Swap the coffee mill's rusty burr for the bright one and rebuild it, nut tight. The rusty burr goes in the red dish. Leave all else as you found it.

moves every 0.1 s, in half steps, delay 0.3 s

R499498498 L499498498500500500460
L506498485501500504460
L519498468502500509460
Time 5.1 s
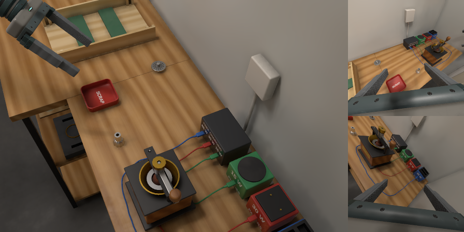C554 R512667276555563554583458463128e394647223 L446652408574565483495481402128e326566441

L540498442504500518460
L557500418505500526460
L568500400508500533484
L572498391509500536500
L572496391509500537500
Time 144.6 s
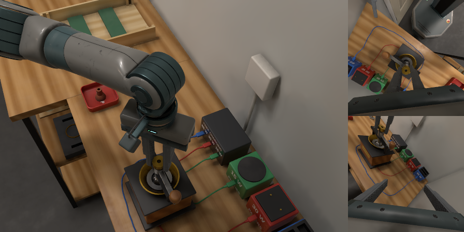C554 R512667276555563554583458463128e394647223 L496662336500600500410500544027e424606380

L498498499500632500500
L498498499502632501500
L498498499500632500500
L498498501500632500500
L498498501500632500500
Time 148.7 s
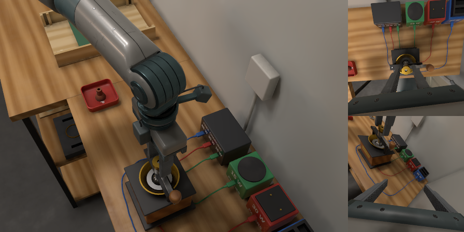C554 R512667276555563554583458463128e394647223 L496663337500600500549500413043e434579393

L498498499500362500500
L498498499500362500500
L498498499500362500500e491530487
L498498499500362500500
L498498499500362500500
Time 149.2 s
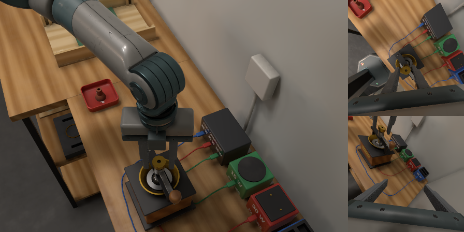C554 R512667276555563554583458463128e394647223 L496663337500600500600500509043e432586392

L498498499500362500500
L498498499500362500500
L498498499500362500500e489534479
L496500501500362500500
L498498501500362500500
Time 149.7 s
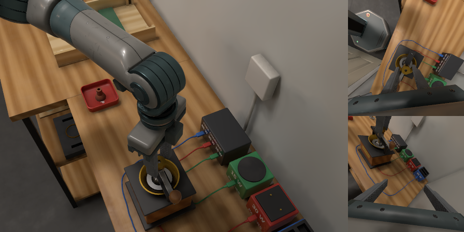C554 R512667276555563554583458463128e394647223 L496663337500600500543500590043e429593389

L496500499500362500500
L498498499500362500500
L498498499500362500500e488536466
L498498501502362501500
L498498499502368501500
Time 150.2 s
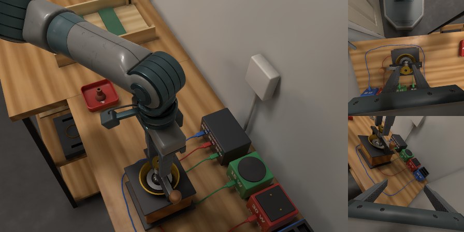C554 R512667276555563554583458463128e394647223 L496663337500600500444500583043e425601384

L498500499500398500500
L498498499501434498500
hold
hold
L498500501500498500500
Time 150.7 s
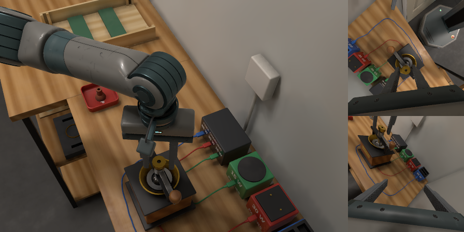C554 R512667276555563554583458463128e394647223 L496663336500600500400499499043e422610376

L498500499500500500460
L498498499500500500460
L498498499500500500460
hold
L498498499500504500500
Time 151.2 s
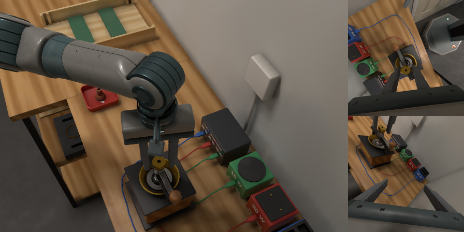C554 R512667276555563554583458463128e394647223 L496663337500600500401500485043e421611375

L498498499500528500500
L498498499500558500500e510478523
L498498499500594500500
L498498499500618500500
L498498499500632500500
L498498499500636500500
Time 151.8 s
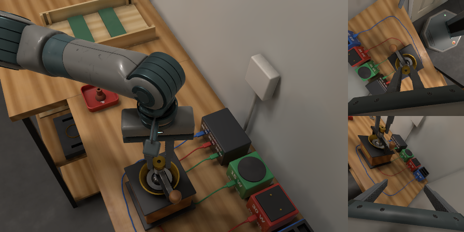C554 R512667276555563554583458463128e394647223 L496663337500600500400500499027e422610376

L498498499500638500500e518454532
L498498499500638500500
L496498499500638500500
L496498499501638498500
L496498499500638500500
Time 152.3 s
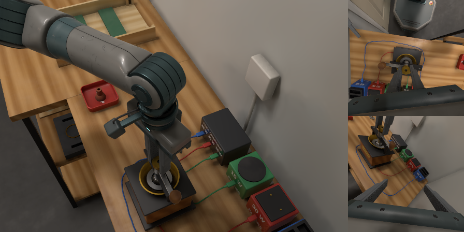C554 R512667276555563554583458463128e394647223 L496663337500600500441500581027e426602384

L496498501500638500500
L496498501500638500500e516460517
L498498501500638500500
L498498501500638500500
L498498501500638500500
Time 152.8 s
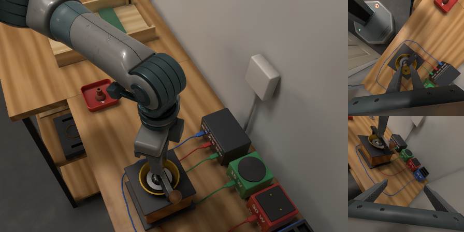C554 R512667276555563554583458463128e394647223 L496663336500600500540500592027e429593389

L498498501500638500500
L498498501500638500500
L498498501500638500500e513466506
L498498501500638500500
L498498501500638500500
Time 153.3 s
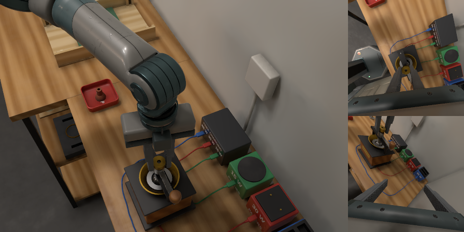C554 R512667276555563554583458463128e394647223 L496663336500600500599500512027e432586391

L498498501500638500500
L498498501500640500500
L498498501500640500500
L498498501500638500500e512470501
L498498499500634500500
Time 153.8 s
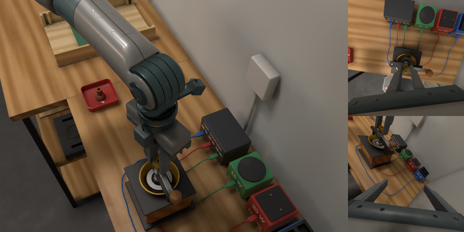C554 R512667276555563554583458463128e394647223 L496663336500600500561500420027e434579393

L498498499500620500500
L498498499500598500500
L498498499500562500500
hold
hold
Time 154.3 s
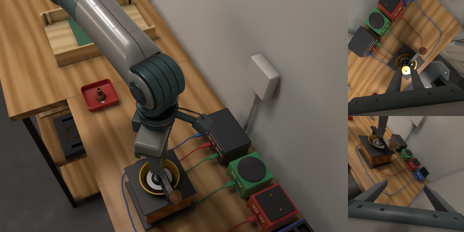C554 R512667276555563554583458463128e394647223 L496663337500600500465500406027e436573393

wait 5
L499498498
hold
hold
L499498498500500500516
hold
hold
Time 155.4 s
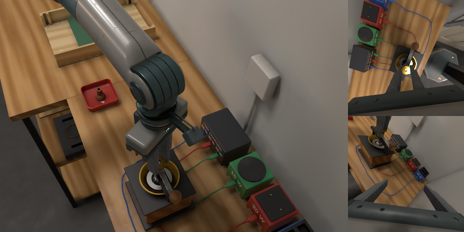C554 R512667276555563554583458463128e394647223 L496663337500600500441500419027e437572393

hold
L498498501500476500500
L498498501500432500500
L498498501500390500500
L496498501500368500500e495520497
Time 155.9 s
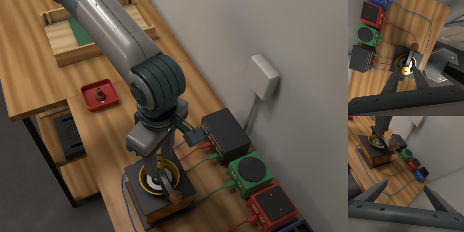C554 R512667276555563554583458463128e394647223 L496663336500600500441500419043e437572393

L498498499501362498500
L498498499501362498500
L498498499500362500500
L498498501500362500500
L498498501500362500500
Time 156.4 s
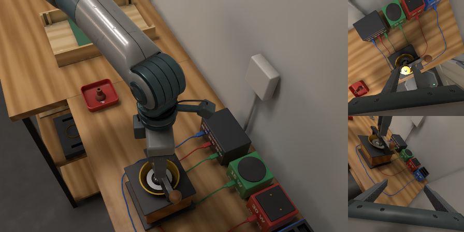C554 R512667276555563554583458463128e394647223 L496663336500600500520500402043e436576393

L498500499500362500500e491526494
L498498499500362500500
L498498499500362500500
L498498499500362500500
L496500499500362500500
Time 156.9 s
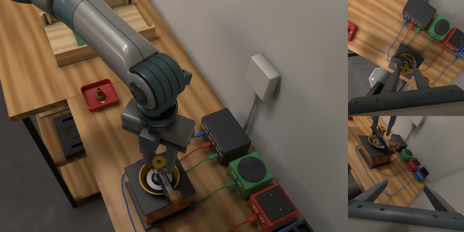C554 R512667276555563554583458463128e394647223 L496663336500600500595500468043e433582392

L498498499500362500500
L498498499500362500500e491530485
L498498499500362500500
L498498499500362500500
L496500499500362500500
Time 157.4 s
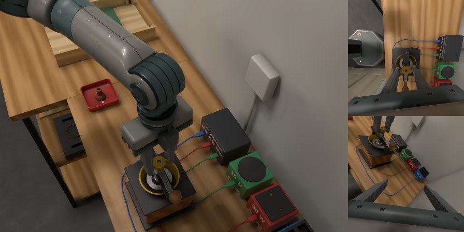C554 R512667276555563554583458463128e394647223 L496663336500600500576500565043e430589390

L498498501500362500500
L496498501500362500500e488536476
L498498499500362500500
L498498499500362500500
L498500499500362500500
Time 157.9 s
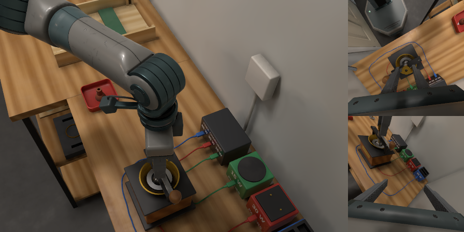C554 R512667276555563554583458463128e394647223 L496663336500600500482500598043e427597387

L498498501500362500500e488538468
L498498499500362500500
L498498499500382500500
L498500499502416501500
L498498499502454499500
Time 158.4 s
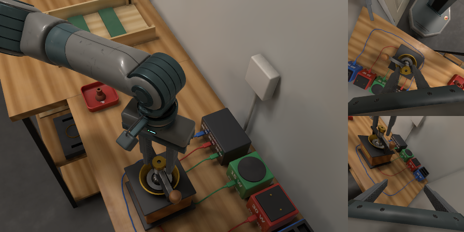C554 R512667276555563554583458463128e394647223 L496663336500600500406500534043e424606381

hold
L498498501501494498500
hold
L498498501500500500460
L498498499500500500460
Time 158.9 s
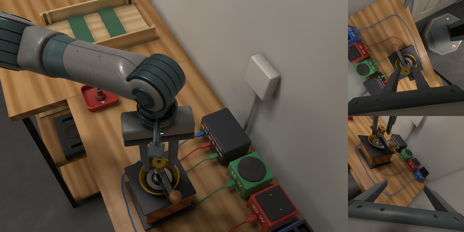C554 R512667276555563554583458463128e394647223 L496663336500600500401500485043e422611376

L498498499500500500472
hold
L498498499500516500500
L498498499500542500500
L498498499500576500500e512470526
L498498499500606500500
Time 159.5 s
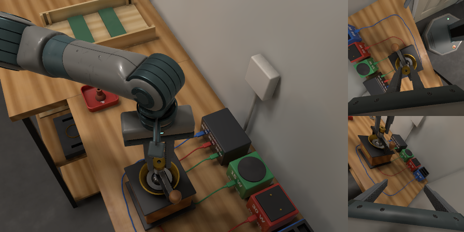C554 R512667276555563554583458463128e394647223 L496663336500600500401500485027e422611376

L498498499500626500500
L498498499500636500500
L498498499500638500500
L498498499500638500500
L498498499500638500500e520456526
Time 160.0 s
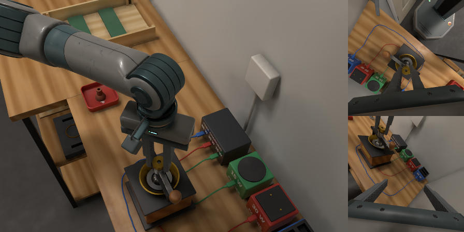C554 R512667276555563554583458463128e394647223 L496663336500600500409500541027e424605381

L498498499500638500500
L498498499500638500500
L498498499500638500500
L498498499500638500500
L499498498501638498500e517460513
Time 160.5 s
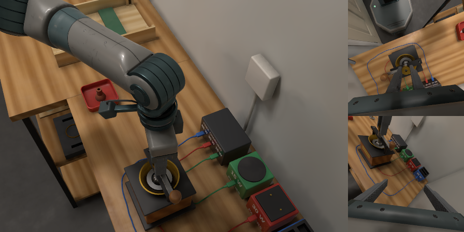C554 R512667276555563554583458463128e394647223 L496663336500600500489500599027e427597387

L499498498501638498500
L499498498501638498500
L499498498501638498500
L499498498501640498500
L499498498501640498500
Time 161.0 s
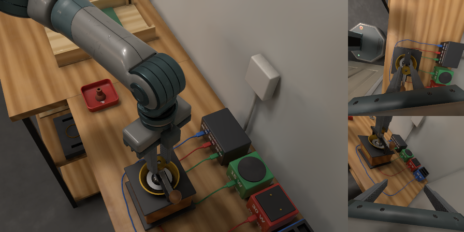C554 R512667276555563554583458463128e394647223 L496663337500600500580500560027e431588391

L499498498501640498500
L499498498501638498500
L499498498501638498500e514468504
L499498498500638500500
L499498498500638500500
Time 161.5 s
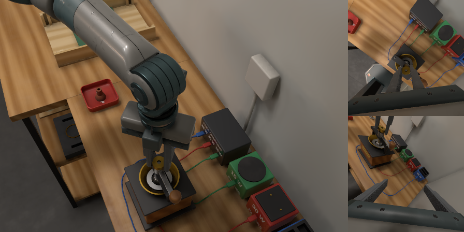C554 R512667276555563554583458463128e394647223 L496663337500600500592500461027e433582392

L499498498500638500500
L496498499500638500500
L496498499500628500500
L496498499500612500500
L498498499500580500500
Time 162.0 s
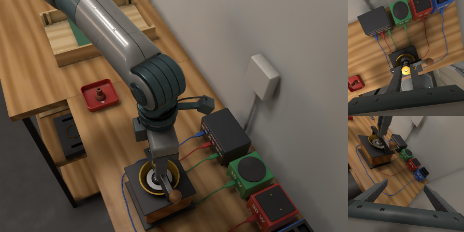C554 R512667276555563554583458463128e394647223 L496663337500600500513500401027e436576393

L498498499500546500500
hold
hold
hold
L498498499500500500516
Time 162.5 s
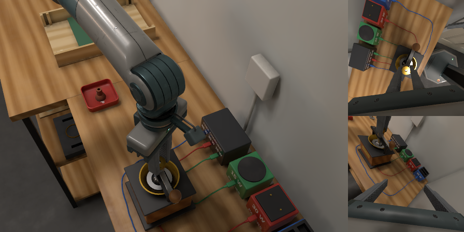C554 R512667276555563554583458463128e394647223 L496663336500600500442500419027e437573393

hold
hold
hold
L496498499500492500500e500496500
L496498499500452500500e501502498
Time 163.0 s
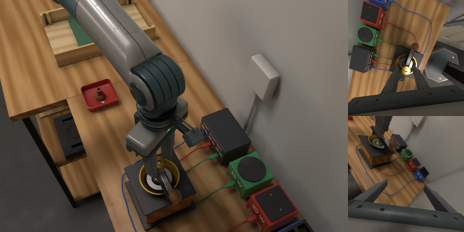C554 R512667276555563554583458463128e394647223 L496663336500600500440500420043e437573393

L498498499500408500500
L498498499500376500500
L498498501500366500500
L498498501500362500500
L498498501501362498500
L498498499500362500500e493522494
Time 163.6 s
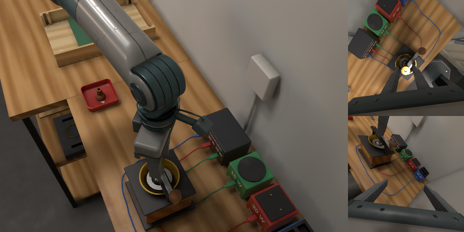C554 R512667276555563554583458463128e394647223 L496663336500600500479500402043e436574393

L498498499501362498500
L498498499500362500500
L498500499500362500500
L498498501500362500500
L498498501500362500500
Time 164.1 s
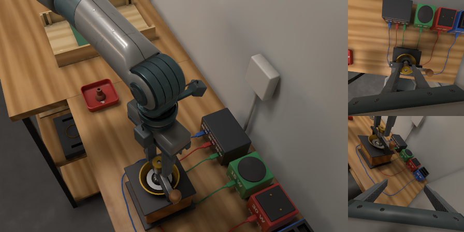C554 R512667276555563554583458463128e394647223 L496663336500600500574500432043e434579393

L496498499500362500500e490528489
L498498499500362500500
L498500499500362500500
L498498499500360500500
L496498499500360500500
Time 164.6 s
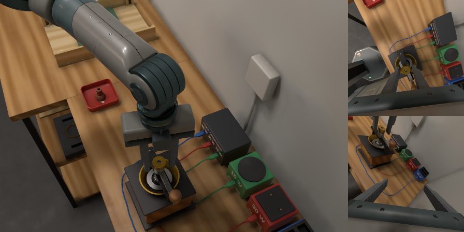C554 R512667276555563554583458463128e394647223 L496663336500600500596500529043e431586391

L498498499500362500500e490532483
L498500499500362500500
L498498501500362500500
L498498499500362500500
L498498499500362500500
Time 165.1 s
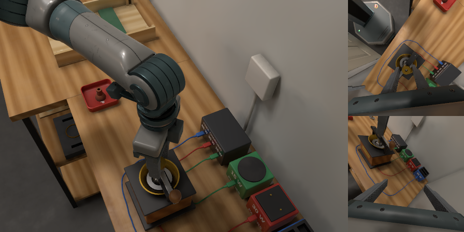C554 R512667276555563554583458463128e394647223 L496663336500600500523500597043e428594388

L498498499500362500500e489538470
L496500501500362500500
L496498501500362500500
L498498499500368500500
L498498499500398500500e491524471
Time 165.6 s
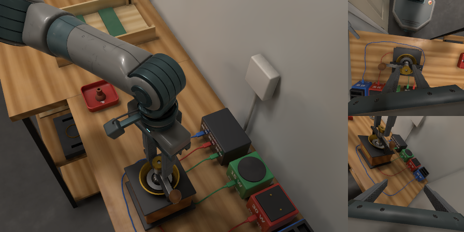C554 R512667276555563554583458463128e394647223 L496663336500600500427500569043e425602383

L498500499502436501500
L498498499502470499500
hold
hold
L498498501500500500460
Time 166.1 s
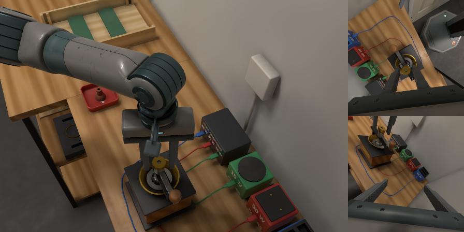C554 R512667276555563554583458463128e394647223 L496663336500600500401500490043e422609377

L498498501500500500460
L498498501500500500466
hold
L498498499500506500500
L498498499500528500500
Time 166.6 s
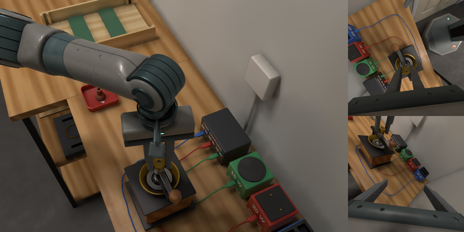C554 R512667276555563554583458463128e394647223 L496663336500600500401500485027e422610376

L498498499500558500500
L498498499500592500500
L498498499500616500500
L498498499500630500500e520458534
L498498499500636500500
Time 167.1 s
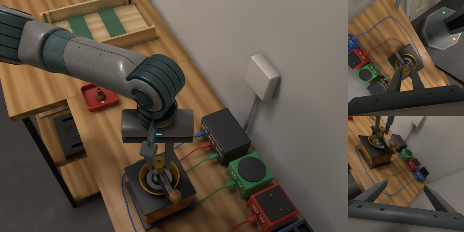C554 R512667276555563554583458463128e394647223 L496663336500600500400500505027e423609378

L498498499500636500500
L498498499500638500500
L498498499500636500500
L500498500500638500500
L500498500500636500500e521456516
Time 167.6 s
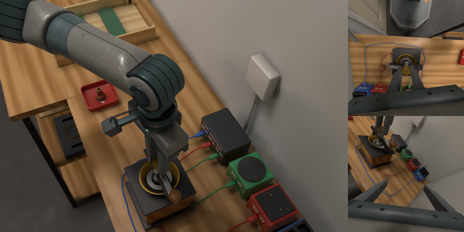C554 R512667276555563554583458463128e394647223 L496664336500600500449500586027e426601385

L500498500500638500500
L501498498500636500500
L499498498500638500500
L499498498500636500500
L499498498501638498500
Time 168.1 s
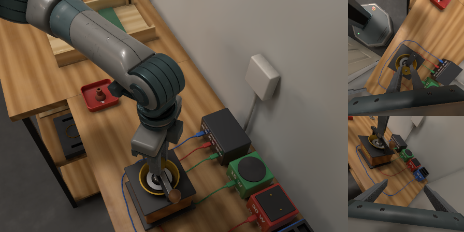C554 R512667276555563554583458463128e394647223 L496664337500600500547500588027e429592389

L499498498501638498500
L499498498501638498500e517464505
L499498498501636498500
L499498498501634498500
L499498498501620498500
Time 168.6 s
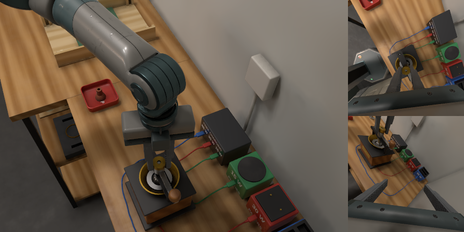C554 R512667276555563554583458463128e394647223 L496664337500600500600500505027e432585391

L497498497500598500500
L497498497500562500500
L497498497500532500500
hold
hold
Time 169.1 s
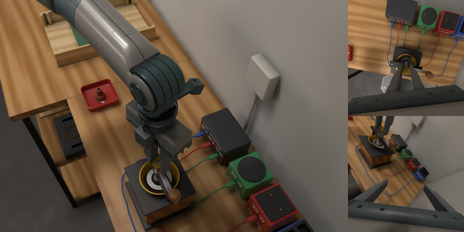C554 R512667276555563554583458463128e394647223 L496664337500600500568500426027e434579393

L498498499
L498498499500504500523
hold
L498498499
hold
L498494501
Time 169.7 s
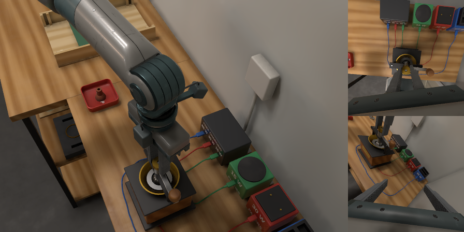C554 R512667276555563554583458463128e394647223 L496664336500600500562500422039e435578393

L498470501
L495440503
L482420514500500494500
L465416530499500487500
L445432552499500479500
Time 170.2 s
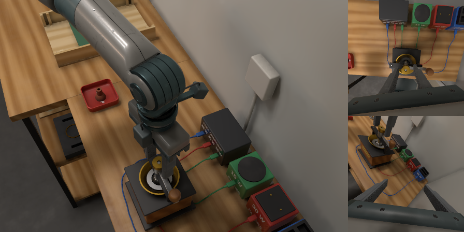C554 R512667276555563554583458463128e394647223 L496663336500600500561500421050e435578393

L429446566499500473500e418476609
L420460576499500471500e400480614
L417462577500500469500
L418464576500500469500
L419464572499500471500
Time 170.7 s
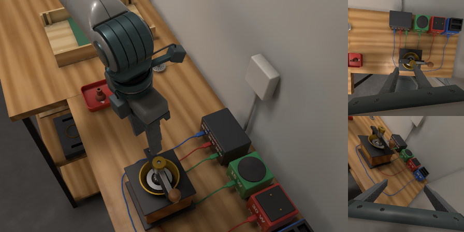C554 R512667276555563554583458463128e394647223 L488647344511599500561493421050e426571408

L430468562498500475500
L443476551499500479500
L465486530
hold
hold
